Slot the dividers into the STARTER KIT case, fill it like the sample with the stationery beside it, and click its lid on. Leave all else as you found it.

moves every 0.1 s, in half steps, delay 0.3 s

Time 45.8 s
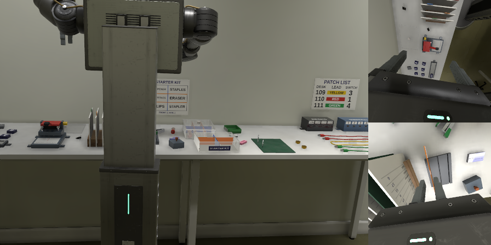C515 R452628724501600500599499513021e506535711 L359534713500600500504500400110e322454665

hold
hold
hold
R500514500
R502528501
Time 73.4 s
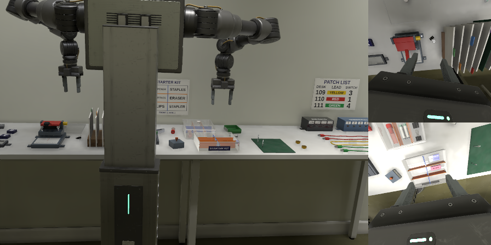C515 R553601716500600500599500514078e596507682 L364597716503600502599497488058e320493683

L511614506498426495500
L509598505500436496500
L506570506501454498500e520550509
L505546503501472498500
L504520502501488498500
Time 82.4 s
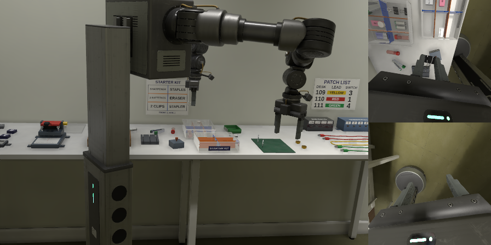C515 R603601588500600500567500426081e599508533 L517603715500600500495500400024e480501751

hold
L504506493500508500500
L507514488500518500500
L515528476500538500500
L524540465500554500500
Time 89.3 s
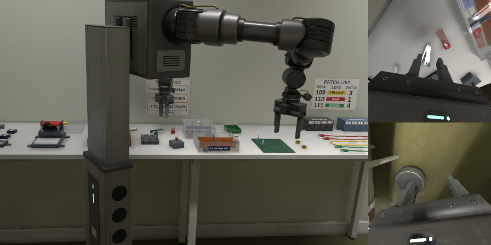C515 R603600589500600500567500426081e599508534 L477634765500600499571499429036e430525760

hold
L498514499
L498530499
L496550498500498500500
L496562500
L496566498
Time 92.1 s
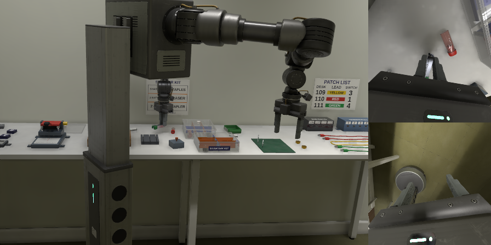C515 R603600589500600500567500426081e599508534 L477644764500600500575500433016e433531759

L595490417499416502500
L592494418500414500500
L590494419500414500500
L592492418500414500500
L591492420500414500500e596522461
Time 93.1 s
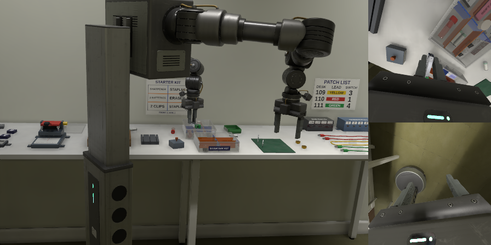C515 R603600589500600500567500426081e599508534 L519631727500600501583500556016e468538749

L591492417500414500500e596494425
L589494421500418500500e590494419
L577512433500430500500e571508420
L559532450500446500500e549524427
L530542471500468500500e522530451
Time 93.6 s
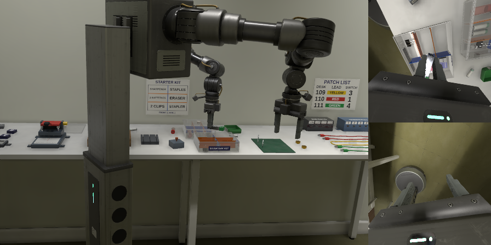C515 R603601589500600500567500426081e599508534 L542629707500600500525500597017e494536734

L512534491e507522474
L499522502e500512491
L498508504
hold
hold
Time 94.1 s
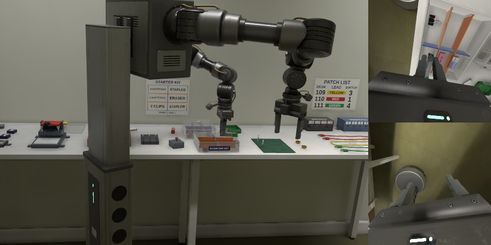C515 R604601589500600500567500426081e599508534 L554636696499600500485500599017e505540718

hold
L499506497
L499512497
L499520497499500497500
L498526499
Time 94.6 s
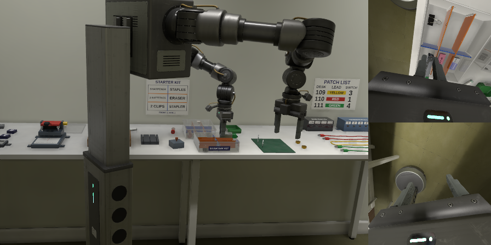C515 R604601589500600500567500426081e599508534 L554637696499600500486500599017e505541718

L498534499
L500538500
L500540500
L500540500
L500536500
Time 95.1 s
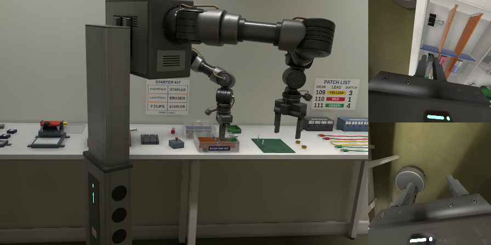C515 R603601589500600500567500426081e599508534 L554642696500600500485500599017e504544716

L500528500
L499516502
L500506500502500501510
L500500500500500500507
L500498500500500500500
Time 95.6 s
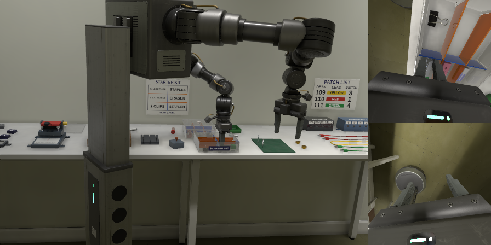C515 R603601589500600500567500426081e599508534 L554651696500600500486500599017e505549711

hold
hold
hold
hold
hold
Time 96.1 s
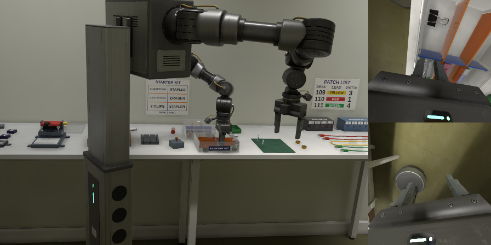C515 R603601589500600500567500426081e599508534 L554652696500600500486500599024e505550710

L500488500
L500470500
L500440500
L494420506500500500507e497454548
L471426532500502500500e475454571
L443448562500504500515e450466587
L418472588499504502500e424478598
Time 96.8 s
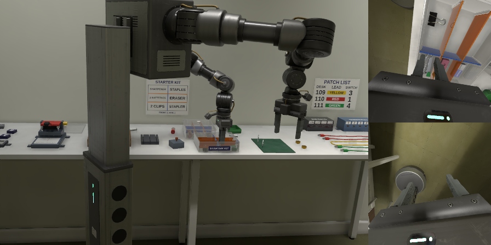C515 R604601589500600500567500426081e599508534 L554644696500600500486500599024e504547714

L408488598499506502509e413484594
L404498605499506502500e405486587
L405498603500506500509e401484578
L406498602500506500500e401484569
L406498602500506500508e400480562
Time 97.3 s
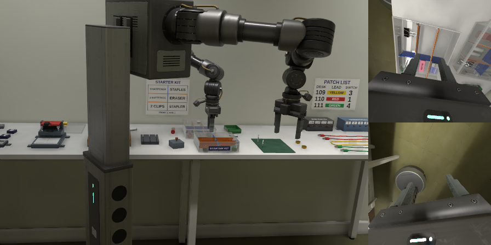C515 R603601589500600500567500426081e599508534 L538635713500600500489500599048e491539734

L406498602500506500500
L408496602500506500509
L405498603500506500500
L407498600499506502506
L416498591500506500500e426476523
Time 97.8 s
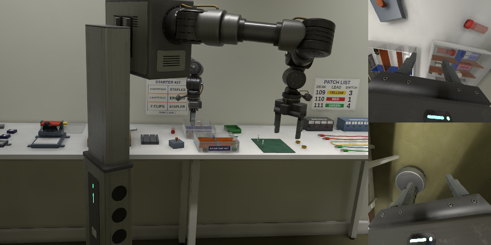C515 R603601589500600500567500426081e599508534 L515634738500600500494500600071e467534751

L427498579
L449498556500502500500
L469498536500502500500
L487498516
L496500507500500500503
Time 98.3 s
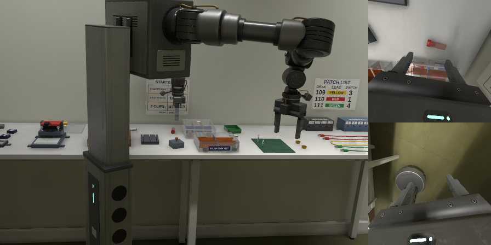C515 R603600589500600500567500426081e599508534 L494634761500600500499500600080e446529758

L500500500
hold
hold
hold
hold
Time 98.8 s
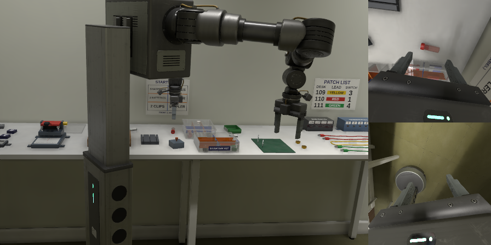C515 R603601589500600500567500426081e599508534 L492633764500600500499500600083e442528759

L500514500
L500530500502498501500
L497550501
L499562502500498500500
L497566501
L500560500
L500550500
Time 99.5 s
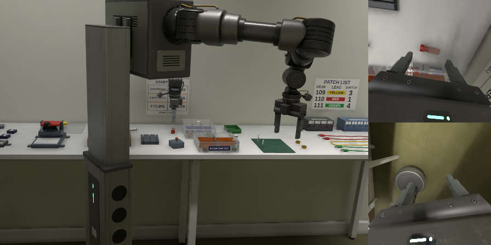C515 R603601589500600500567500426081e599508534 L492638764500600500498500600083e444531758

L501538498
L498522499
hold
hold
L500498500500498500495
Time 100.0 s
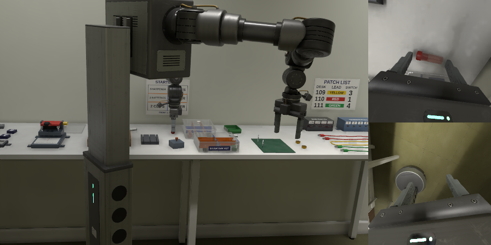C515 R603601589500600500567500426081e599508534 L491652764500600500498500600083e448540754

hold
L500500500500500500495
L500500500500500500495
L500500500500500500495
L500500500500500500495
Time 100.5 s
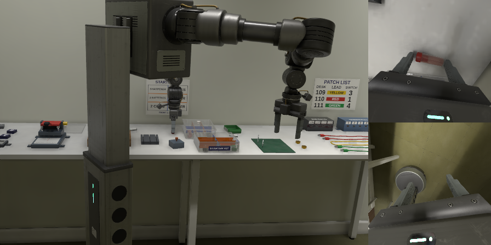C515 R603601589500600500567500426081e599508534 L491653764500600500497500600078e448541754

L500500500500500500495
L500500500500500500495
hold
L500500500500500500495
L500500500500500500495
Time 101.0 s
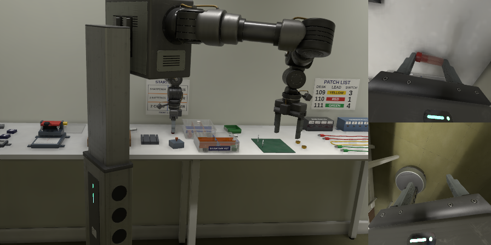C515 R603601589500600500567500426081e599508534 L491653764500600500498500600066e448541754

L500500500500500500504
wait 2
L500486500
L500468500e492474511
L500438500e482454520
L502414496500502500500
L508394489500510500500
L522392476500524500500
L546412452500546500500
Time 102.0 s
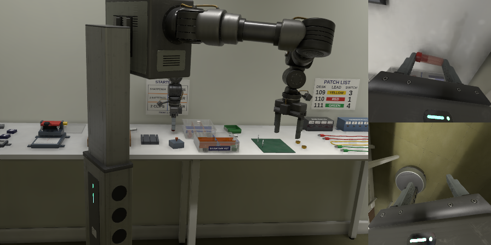C515 R603601589500600500567500426081e599508534 L492648764500600500498500600065e447537756

L568438430499566502500
L584474413499580502500e586490488
L591502408500584500500e601500477
L592518406500586500500
L590520406500586500500
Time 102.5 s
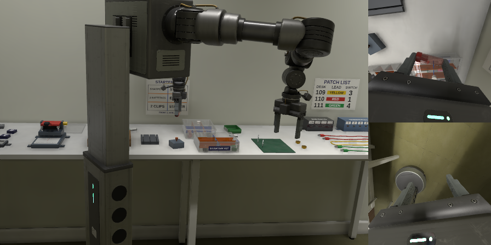C515 R603600589500600500567500426081e599508534 L499625756501600500525499597065e447525759

L587522406500586500500
L586524408501584498500
L579526418501576498500
L564528432500562500500e580512445
L538530459500538500500e551512461
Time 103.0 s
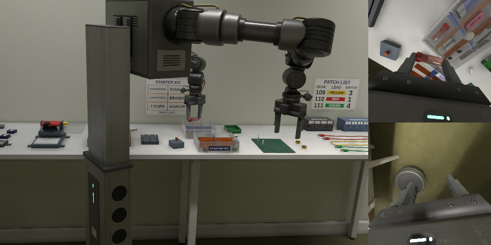C515 R603601589500600500567500426081e599508534 L521628733500600500583500555065e473527751

L518530484
L501520498498502499500
L497510501
hold
hold
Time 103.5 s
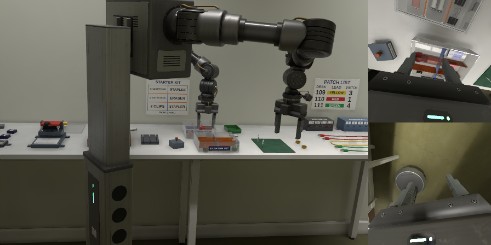C515 R604601589500600500567500426081e599508534 L535635719500600500599500514065e489530740

hold
hold
L498506499
L498512499
L498522499
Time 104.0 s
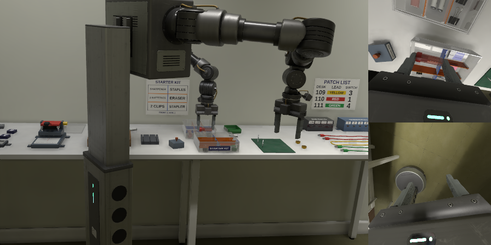C515 R604601589500600500567500426081e599508534 L535636719500600500599500514065e489531740

L500526500
L501534498
L500538500503500499500
L500542500
L500540500
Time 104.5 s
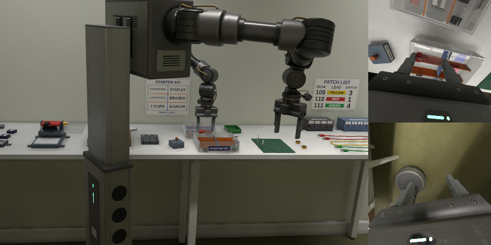C515 R603601589500600500567500426081e599508534 L535640719500600499599500514065e489534738

L500536500
L500528500
L500516500
L500506500500500500510
L499500502500500500504
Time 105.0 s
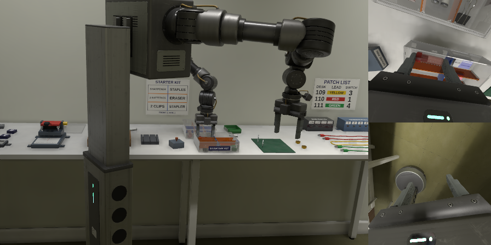C515 R603601589500600500567500426081e599508534 L535650719500600501599500514065e490540734

hold
hold
hold
hold
hold
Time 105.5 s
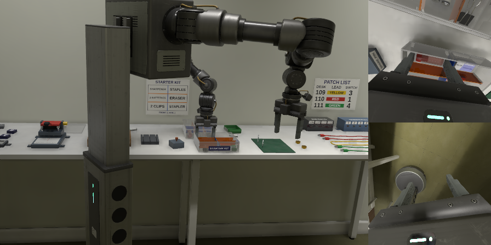C515 R603601589500600500567500426081e599508534 L535652719500600501599500514073e491542733

hold
L500486500
L500470500
L500440500
L494420503e490442535
L468418526500498500500
L434432551499494502497
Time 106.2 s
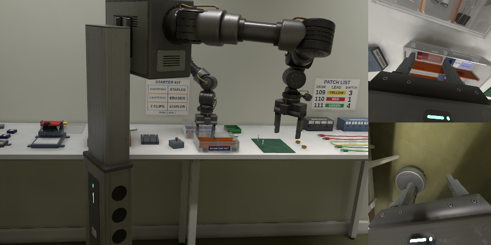C515 R603601589500600500567500426081e599508534 L535648719500600501599500514069e490540735

L409454571497492501500
L397468581497492501500
L402478576500492500500
L415480565500494500500e414470542
L441486545500496500500
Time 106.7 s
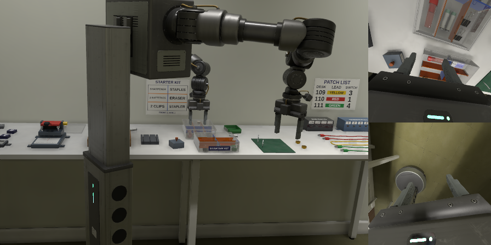C515 R604601589500600500567500426081e599508534 L522632729500600500598500518066e479528748

L464490528
L484496512499498502500
hold
L499500502
hold
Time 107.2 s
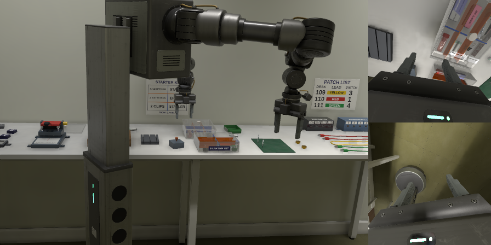C515 R603601589500600500567500426081e599508534 L506628742501600500598499522066e459522757

hold
B500500505
B500500518
R499500502 B500500537
R499498506 L496502503 B500500554
B500500563
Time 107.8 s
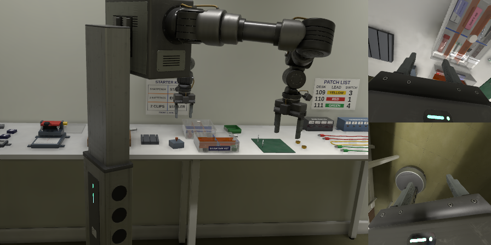C515 R603601589500600500567500426081e600508534 L505628742500600500597500522066e458522758

R497498505 L494502503 B500500563
B500500555
B500500539
L505498496 B500500519
R504502493 L506498497
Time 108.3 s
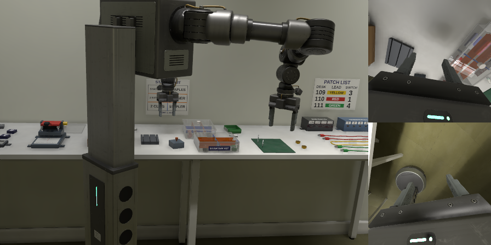C515 R604600617500600500580500439081e610508561 L479628749500600500592500540066e431522755

hold
hold
hold
hold
L488502505
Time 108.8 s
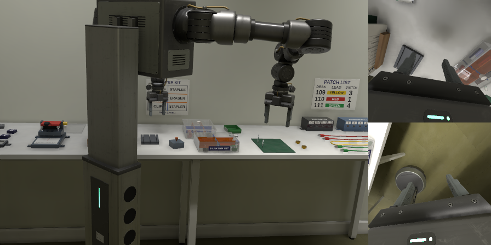C515 R603601626500600500584500445081e613508572 L469628750500600500589500546066e420522753

L474506511500498500500
L447510521500496500500
L422516530500494500500
L396522541500492500500
L384524546500492500500
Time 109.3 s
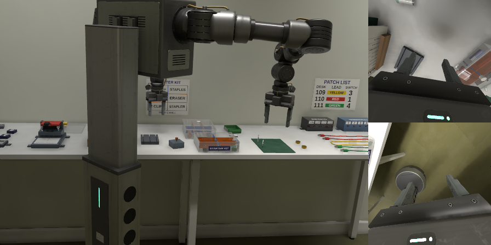C515 R603601627500600500584500445081e613508572 L467628751500600500589500546066e418522753

L388522546500492500500e418492487
L406520540500494500500
L435514528
L456508517502498501500
L479502509
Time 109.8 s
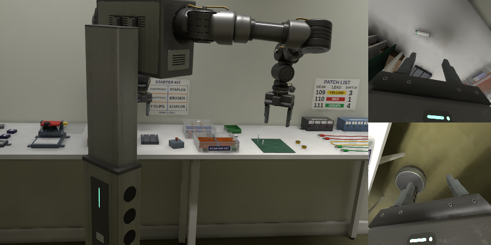C515 R602601627500600500584500445081e613508572 L443634760500600499586500552066e399522751

L494502503500498500500
hold
hold
hold
L498512499
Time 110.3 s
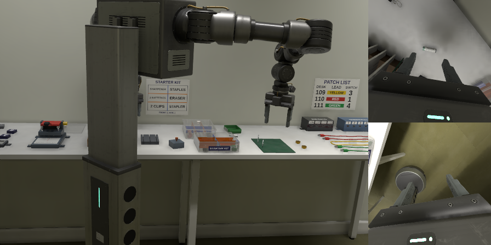C515 R603601626500600500584500445081e613508572 L433636765500600500585500553066e393522750

L497528501
L496548500500498500500
L497562501
L497566501
L500562500
L500550500
